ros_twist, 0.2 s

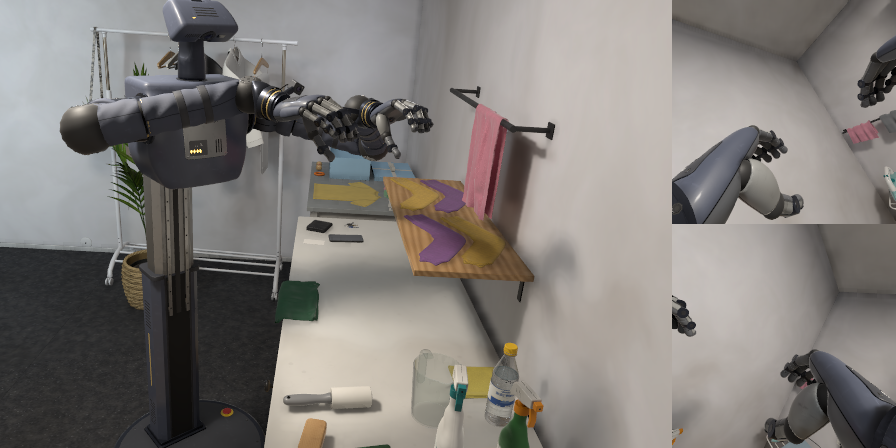R 705 -31 814, 66 26 -71, 73 0 68, 61, tips 15 9 124, 21 85 126, 4 86 125, -13 85 121, -27 88 109. L 698 161 802, 79 -25 -56, -58 0 -81, 61, tips 15 -8 125, 21 -85 125, 4 -85 125, -13 -86 122, -27 -88 109. Base. Camera 1468 -733 1042, -69 64 -35, 66 75 6

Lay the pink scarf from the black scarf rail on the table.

right_twist: {linear: {x: -0.004, y: -0.003, z: 0.001}, angular: {x: 0.00, y: 0.00, z: 0.00}}
right_gripper: {position: 0.062}
right_thumb: {thumb_x: 0.000, thumb_y: 0.000, thumb_z: 0.000}
right_index: {index_x: 0.000, index_y: 0.000, index_z: 0.000}
right_middle: {middle_x: 0.000, middle_y: 0.000, middle_z: 0.000}
right_ring: {ring_x: 0.000, ring_y: 0.000, ring_z: 0.000}
right_little: {little_x: 0.000, little_y: 0.000, little_z: 0.000}
left_twist: {linear: {x: -0.003, y: -0.003, z: 0.001}, angular: {x: 0.00, y: 0.00, z: 0.00}}
left_gripper: {position: 0.062}
left_thumb: {thumb_x: 0.000, thumb_y: 0.000, thumb_z: 0.000}
left_index: {index_x: 0.000, index_y: 0.000, index_z: 0.000}
left_middle: {middle_x: 0.000, middle_y: 0.000, middle_z: 0.000}
left_ring: {ring_x: 0.000, ring_y: 0.000, ring_z: 0.000}
left_little: {little_x: 0.000, little_y: 0.000, little_z: 0.000}
cmd_vel: {linear: {x: 0.029, y: 0.000}, angular: {z: 0.00}}
